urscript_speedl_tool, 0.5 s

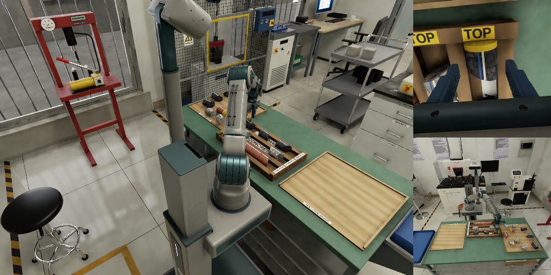R 248 796 1242, 0 100 0, 80 0 60, 60. Base. Camera 886, -1 60 80, 100 1 0

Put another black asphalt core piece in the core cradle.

speedl(in_tool([-0.094, 0.029, -0.136, -0.07, -0.01, -0.09]), a=5)
rq_move(20)
set_base([0.000, 0.000, 0.000])
